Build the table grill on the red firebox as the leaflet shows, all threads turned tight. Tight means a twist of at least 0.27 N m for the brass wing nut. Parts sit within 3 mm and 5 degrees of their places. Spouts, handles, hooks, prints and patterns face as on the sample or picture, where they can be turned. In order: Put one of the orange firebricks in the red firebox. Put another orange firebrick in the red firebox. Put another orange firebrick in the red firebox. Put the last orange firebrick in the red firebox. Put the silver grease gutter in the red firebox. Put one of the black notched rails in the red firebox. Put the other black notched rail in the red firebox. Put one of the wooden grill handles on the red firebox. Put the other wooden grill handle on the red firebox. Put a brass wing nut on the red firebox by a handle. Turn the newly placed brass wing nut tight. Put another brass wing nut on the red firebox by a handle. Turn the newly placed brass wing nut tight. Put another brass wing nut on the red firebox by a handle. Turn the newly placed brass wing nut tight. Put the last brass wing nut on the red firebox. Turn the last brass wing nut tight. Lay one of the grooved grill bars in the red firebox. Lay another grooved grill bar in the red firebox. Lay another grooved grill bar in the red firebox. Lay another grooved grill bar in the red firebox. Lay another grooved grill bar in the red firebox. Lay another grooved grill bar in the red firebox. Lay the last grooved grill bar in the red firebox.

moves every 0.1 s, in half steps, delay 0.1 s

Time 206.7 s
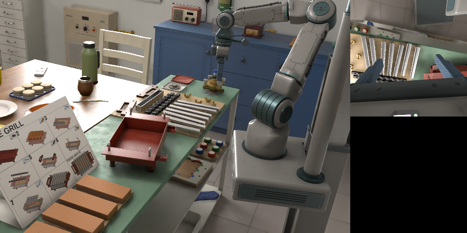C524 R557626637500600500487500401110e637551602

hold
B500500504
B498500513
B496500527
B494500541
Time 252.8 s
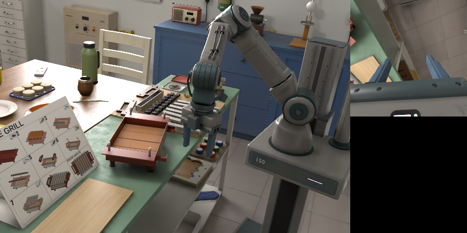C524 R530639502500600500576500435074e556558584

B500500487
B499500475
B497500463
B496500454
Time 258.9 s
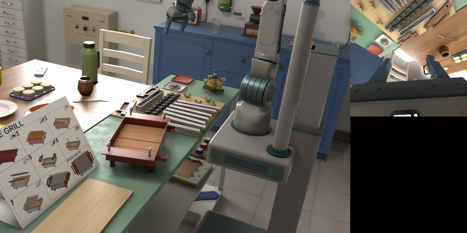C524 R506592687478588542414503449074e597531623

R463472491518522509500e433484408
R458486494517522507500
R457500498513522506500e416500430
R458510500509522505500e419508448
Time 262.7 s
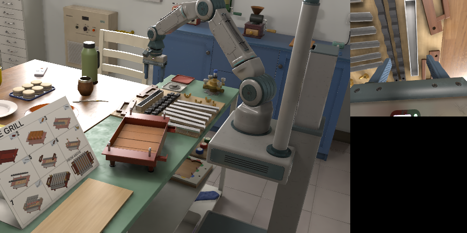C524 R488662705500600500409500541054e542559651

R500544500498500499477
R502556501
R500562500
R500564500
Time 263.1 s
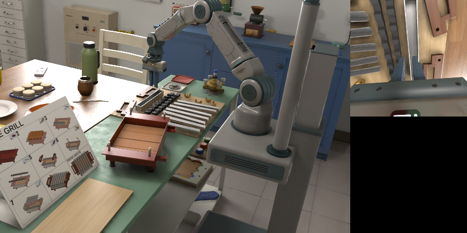C524 R488672705500600499409501541015e539564654

R500562500
R502556501
R500548500
R500536500
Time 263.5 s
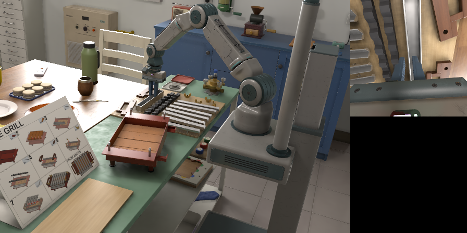C524 R488684705500600499409501541015e536570657

R500528500
R500514500
hold
R500500500
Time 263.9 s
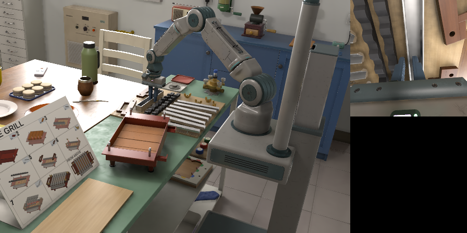C524 R488689705500600499409500541015e535572658

hold
hold
R500500500500500500485
hold
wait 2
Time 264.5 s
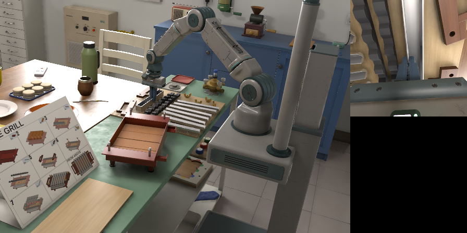C524 R488689705500600499409500541003e535572658

R500486500
R500462500
R501434488
R508414467500498500500
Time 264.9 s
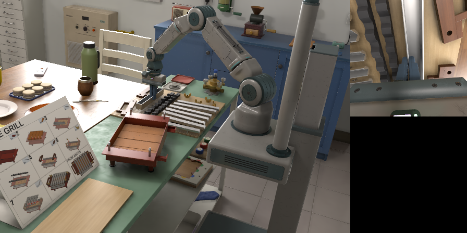C524 R488680703500600499409500541003e537568656

R511416439500496500500
R516430415500494500500
R519448397500494500500
R522458390500494500500e537438438
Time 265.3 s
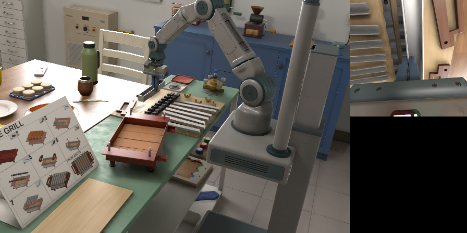C524 R491668689500600500407500538003e543554644

R522466388500494500500
R524472388498492499500
R523476386498492499500
R523478386500492500500
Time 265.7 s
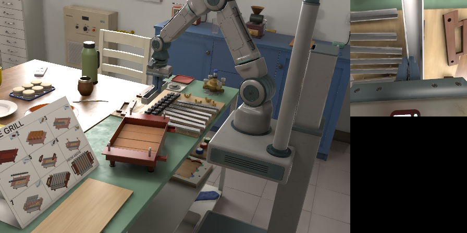C524 R495662666500600499406500533003e550543631

R523482386500494500500
R523484386498494499500
R523486384498492499500
R523488384500492500500
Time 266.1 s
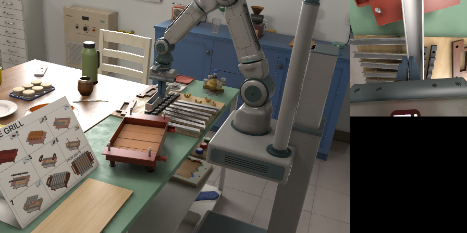C524 R500659643500600499404500529003e557537619

R523492384500492500500
R523494384498494499500
R523496384498494499500
R523496384500492500500
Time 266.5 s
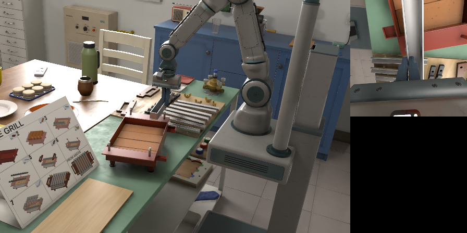C524 R505658619500600499403501524003e563533610

R523500386500492500500
R523504386500492500500
R523508386498494499500
R522512390498494499500
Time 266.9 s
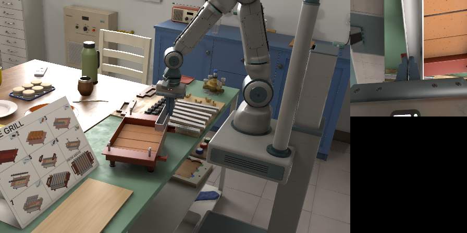C524 R509659596501600500402501519003e566532603

R518520407498494499500
R513530433
R507528462
R503514484500498500500
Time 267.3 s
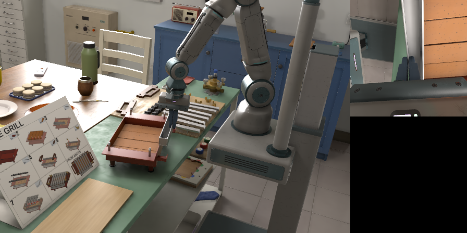C524 R512664581501600499401501516003e561534599

R501502498
hold
hold
R500498500
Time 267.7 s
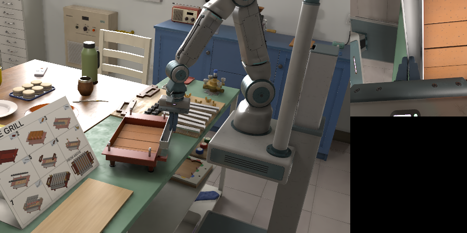C524 R512664581501600499401501515003e561534598

hold
R500502500
R498510501
R498520501
R494526500499500502500
R496532501
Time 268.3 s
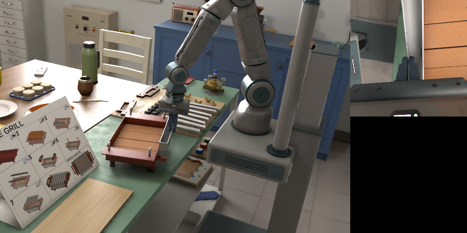C524 R512667581501600499401501515003e557535598

R496534501
R498532499
R498524499
R500516500
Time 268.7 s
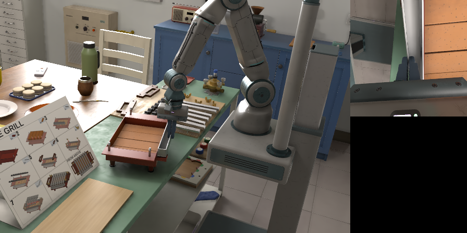C524 R511674581500600499401500515003e550538597

hold
hold
R500500500
hold
R500500500500500500511
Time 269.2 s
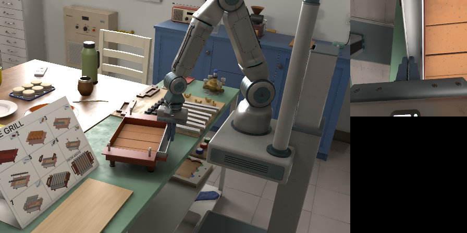C524 R511675581500600499401500515003e550539597

hold
R500498500
R500478500
R500458506
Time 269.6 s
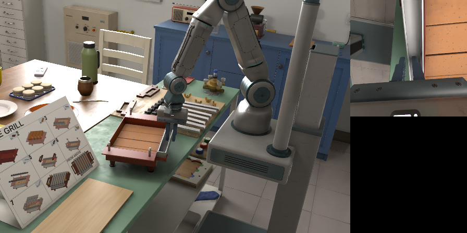C524 R511675581500600499401500515014e551538597

R503450538500504500500
R508458573500506500500
R509470598500506500500
R507480606500506500500
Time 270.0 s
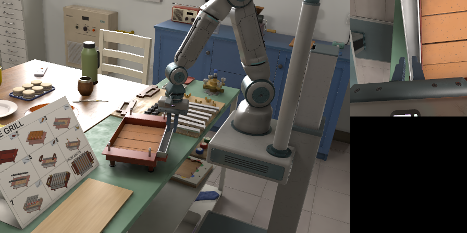C524 R512665593500600499402500518014e561534602

R502490609500506500500
R499494610500508500500
R497498612501508498500e499504539
R495500611502508499500e494506542
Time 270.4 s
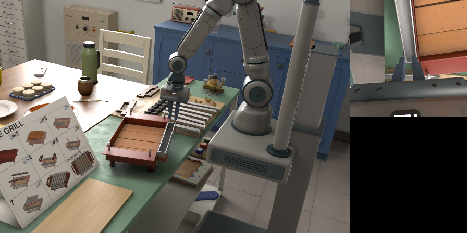C524 R512664612500600499403500523014e563533609

R491502610502506501500
R489502609502506501500
R487504609500506500500
R485506610500508500500
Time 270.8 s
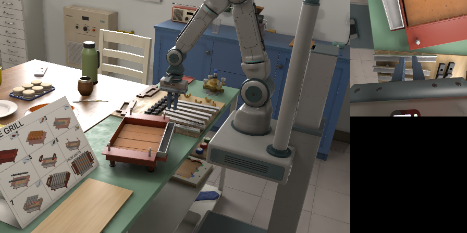C524 R511664634500600499404500527014e560536618

R483508610500508500500
R481510607502506501500
R480512607502506501500
R478514606502508501500
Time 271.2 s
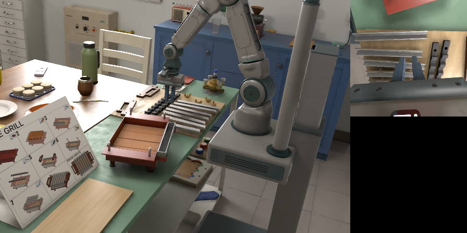C524 R507666656500600499405500531014e555540629

R475518607500508500500
R474520605500506500500
R474524603500506500500
R473526600502506501500
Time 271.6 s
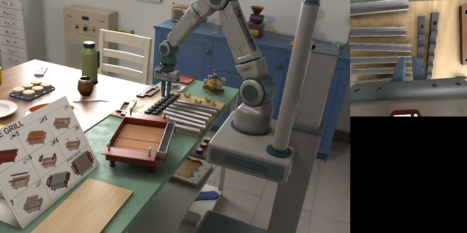C524 R502670678500600499407500536014e549549641

R472534596502506501500
R471540585502506501500e475556559
R480544563
R487540538500504500500
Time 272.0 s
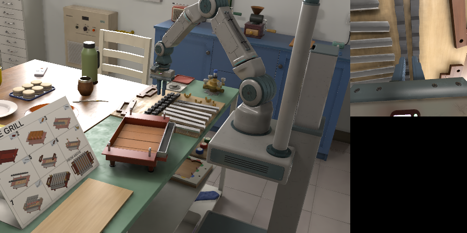C524 R497677696500600499408500540014e543560653

R493526517
hold
R500500500
hold
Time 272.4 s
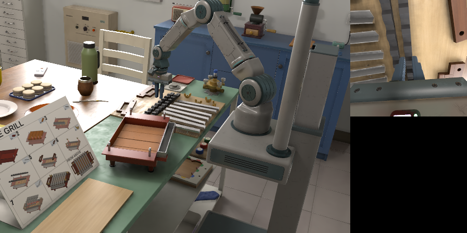C524 R495682700500600499409501541014e542563655

hold
R500512500500500500510
R500526500
R500538500
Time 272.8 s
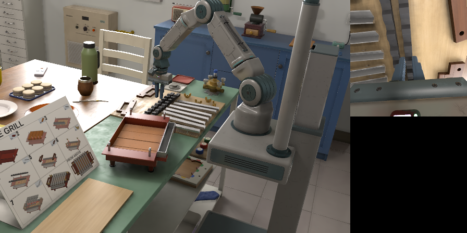C524 R496683700500600499409500541024e541564656

R500540500
R500536500
R500528500
R500516500
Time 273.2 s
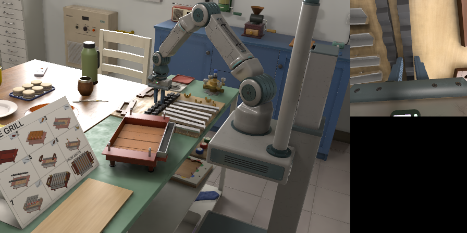C524 R496691700500600499409501541024e539568658

hold
hold
hold
R500500500500500500476
hold
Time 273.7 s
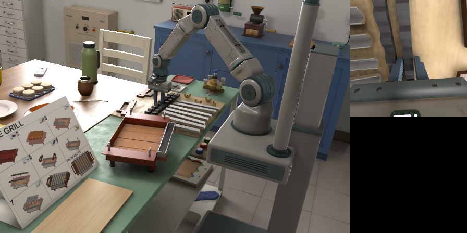C524 R496692700500600499409500541024e538568658

hold
hold
R500488500
R501464498
R495434488501498502500
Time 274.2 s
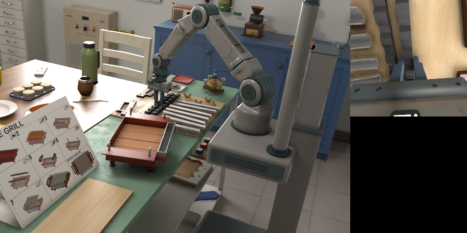C524 R496692699500600499409501541019e539567657

R491410472501496502500
R485402450500494500500
R480408432
R474422416500494500500
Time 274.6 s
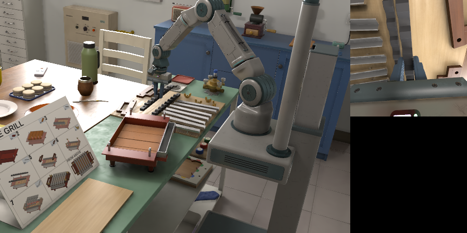C524 R494675693500600499408500539019e543556647

R473436407500494500500
R472446402500492500500
R473452400500492500500
R471456398500492500500
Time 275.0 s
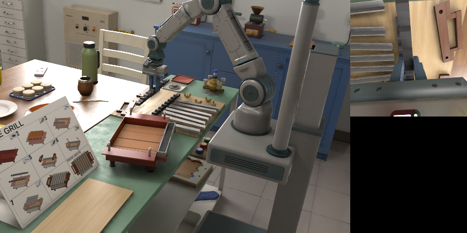C524 R488663674500600500406500535019e545548634

R470460395500494500500e510476453
R470466394500492500500
R470470394499492502500
R470474394498492499500
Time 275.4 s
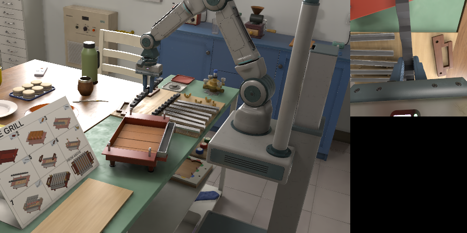C524 R482657653500600500405500530019e546543625

R469474393498494499500
R469478393500492500500
R469480391499492502500
R471482392499492502500
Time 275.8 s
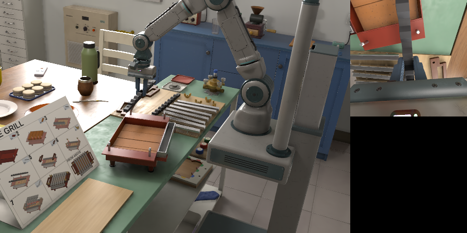C524 R476653631500600500403500525019e545542616

R469486391500492500500
R470490394500492500500
R469494391498492499500
R470498395498492499500
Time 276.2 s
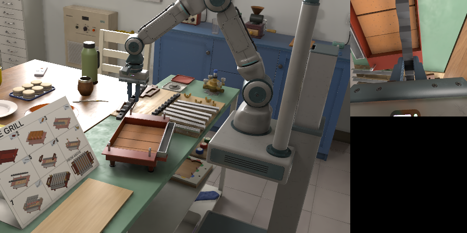C524 R469652609500600500402500521019e542543608

R471504398500492500500
R477512414499494502500
R484522439499496502500
R492520469
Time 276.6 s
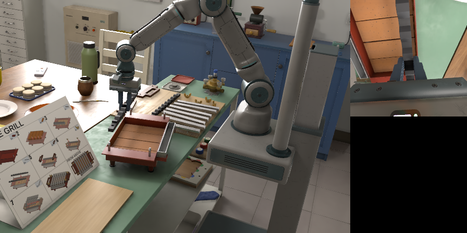C524 R464654590500600499401500516019e536547602

R497510489
hold
hold
hold
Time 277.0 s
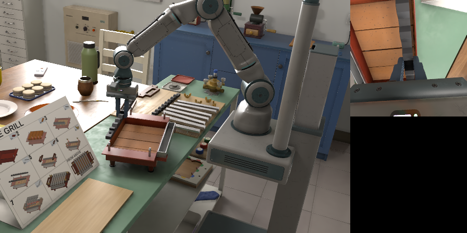C524 R463657588500600499401500515019e534548601

hold
R498500499
R496506501
R496516501
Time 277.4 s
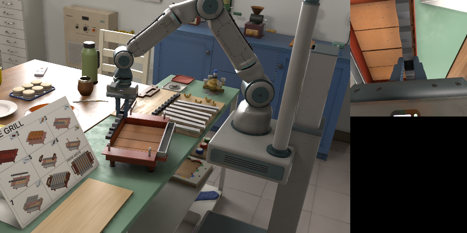C524 R462658588500600499401500516019e534548601

R498520501e485512508
R500524500
R499526502
R500524500
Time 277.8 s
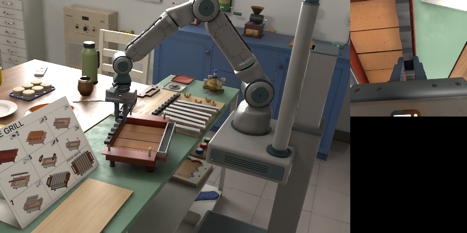C524 R462665588500600499401500516019e530551602

R502518501
hold
R501500502
hold
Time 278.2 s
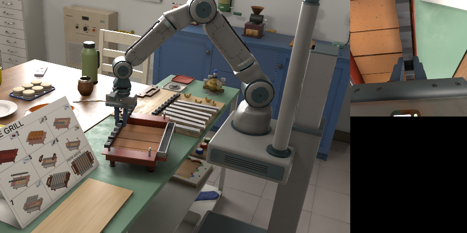C524 R462667588500600499401500516019e529552602

hold
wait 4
R502492501
hold
hold
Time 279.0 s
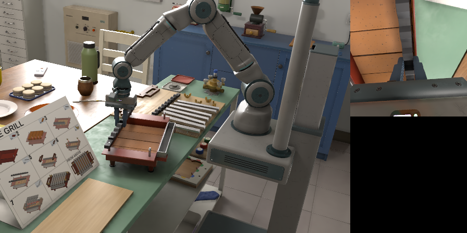C524 R462667588500600499401500515019e529552602

hold
R500506500
R500516500
R500522500
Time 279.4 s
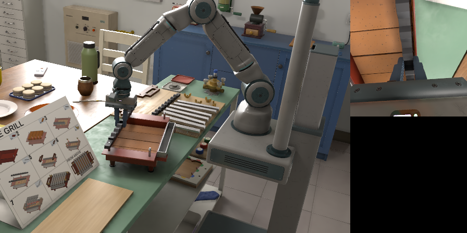C524 R462670588500600499401500515019e528553602

R498516499
R499508502
hold
hold
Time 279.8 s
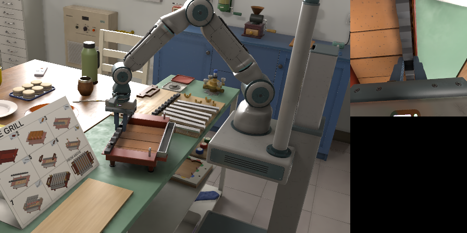C524 R462672588500600500401500515019e526555601

R500500500498500499511
hold
hold
hold
R500498500
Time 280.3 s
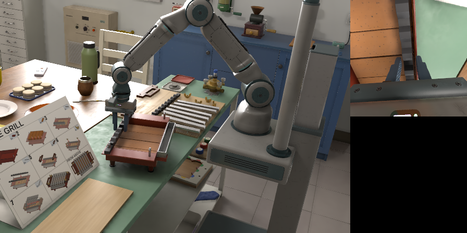C524 R462672588501600499401501515030e526555602

R500478500
R503454505
R511440526499502502500
R520442552500504500500
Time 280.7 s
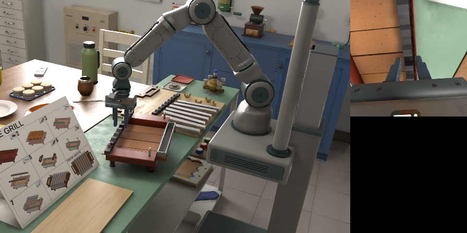C524 R463663591500600499401500516030e530551602

R529458579500506500500
R537474596500506500500
R540488605500508500500
R540494605500508500500
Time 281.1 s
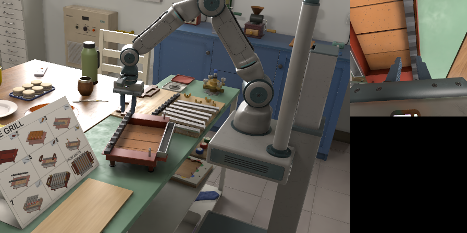C524 R469659607500600499402500520030e539545609

R538498605500506500500
R540500605501506498500
R542502606501508498500
R540504605500508500500
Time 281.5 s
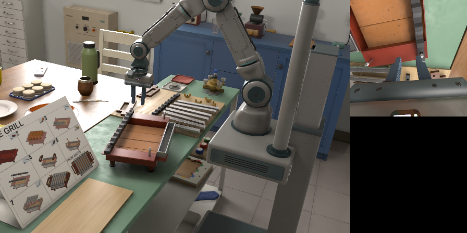C524 R477658629500600499403500525030e544543617

R541508603500506500500e518498545
R540508605502506501500e516502546
R538512605502506501500
R539514603500508500500
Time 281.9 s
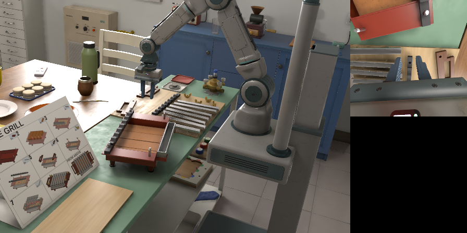C524 R486661652499600499405500530030e547543626

R539516603501508498500
R540518605501506498500
R539522603500506500500
R539526601500506500500
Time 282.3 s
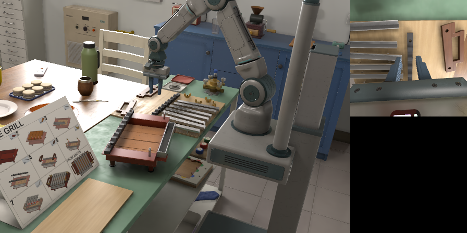C524 R493664671500600499406500534030e548546635

R538530600502508501500
R536538598502506501500
R535548589500506500500
R531554580500506500500
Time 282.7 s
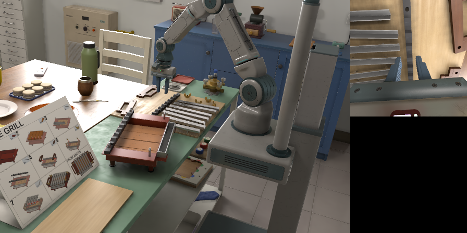C524 R501672690500600499408500538030e548552646

R522556554e496538551
R512550531
R505530512
hold
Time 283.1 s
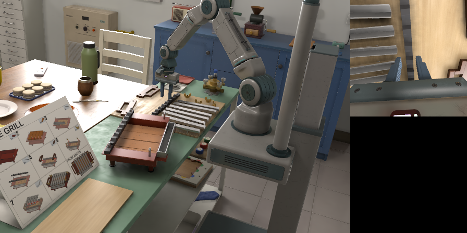C524 R504681698500600499408500540030e547559654

R500500500500502500500
hold
hold
R499512498
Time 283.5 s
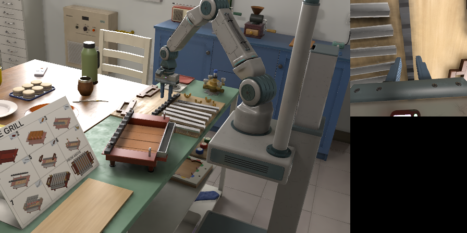C524 R504681698500600499409500540030e547559654

R499526498
R500538500
R500540500
R500538500
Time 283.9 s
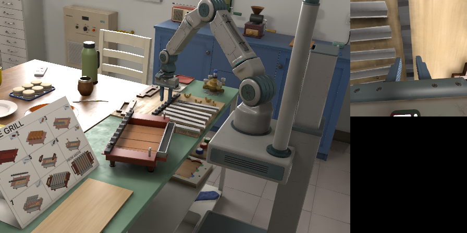C524 R504688698500600499409500540030e544562657

R500530500
R500516500
hold
hold
